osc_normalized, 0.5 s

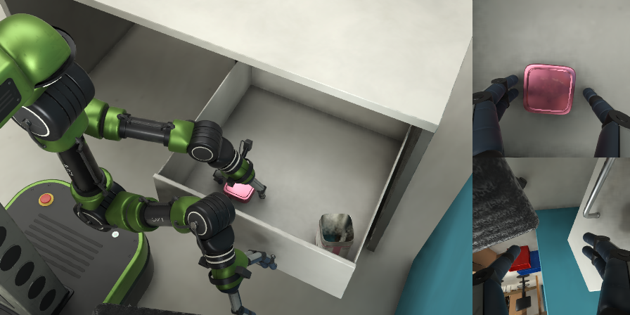R 72 -652 112, 22 -50 -84, 98 13 17, 98, tips 0 -58 145, 12 57 147, -12 57 147. L 338 -474 18, 22 1 -97, 0 -100 -1, 101, tips 0 60 145, 12 -58 147, -12 -59 146. Camera -309 -800 1213, 50 26 -83, 46 -89 -1

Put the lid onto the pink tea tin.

[0.000, 0.000, 0.000, 0.000, 0.000, 0.000, -0.56, 0.000, 0.000, 0.000, 0.000, 0.000, 0.000, 0.000, 0.000, 0.000, -0.001, 0.007, 0.000, 0.000, 0.000, 0.000, -0.36, 0.000, -0.077, 0.000, 0.000, 0.072, 0.004, 0.000, 0.070, 0.000]
